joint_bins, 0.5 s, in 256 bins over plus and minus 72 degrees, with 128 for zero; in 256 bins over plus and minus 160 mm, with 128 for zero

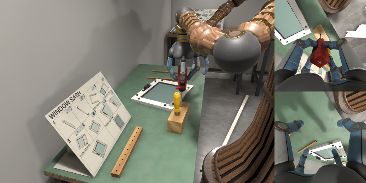R joints 89 81 -132 138 44 -54 -22, 408 -311 79, 23 20 -95, 6 97 22, 149, tips 0 -84 179, 85 0 179, 0 84 179, -84 0 179. L joints 61 75 -96 137 76 -95 78, 465 205 240, -1 -2 -100, -100 -4 1, 35, tips 0 26 178, 27 0 179, 0 -28 178, -27 0 178. Torso joints 467. Base. Camera 442 1147 653, 23 -86 -46, -97 -23 -6

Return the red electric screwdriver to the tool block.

128 128 128 128 128 128 128 195 128 128 128 128 128 128 128 128 128 128 128 128 128 126 124 126 125 129 127 26 128 128 128 128 128 128 128 128 128 128 128 128 128 128 128 128
